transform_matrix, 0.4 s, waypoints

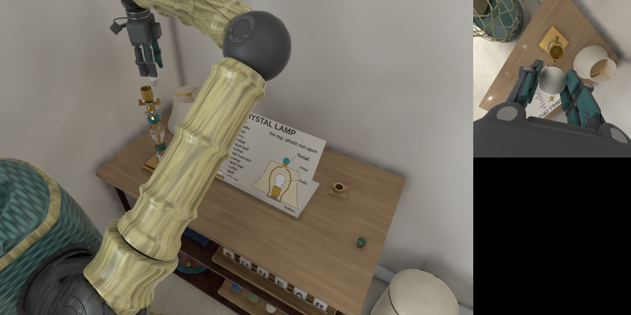R 641 172 436, 0 0 -100, 91 42 0, 42. Base. Camera 30 -544 943, 58 40 -71, 54 -84 -3
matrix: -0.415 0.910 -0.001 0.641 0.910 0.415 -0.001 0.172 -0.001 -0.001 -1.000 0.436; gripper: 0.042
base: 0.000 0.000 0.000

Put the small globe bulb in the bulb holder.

matrix: -0.417 0.909 0.000 0.638 0.909 0.417 -0.002 0.177 -0.001 -0.001 -1.000 0.436; gripper: 0.038
base: 0.000 0.000 0.001
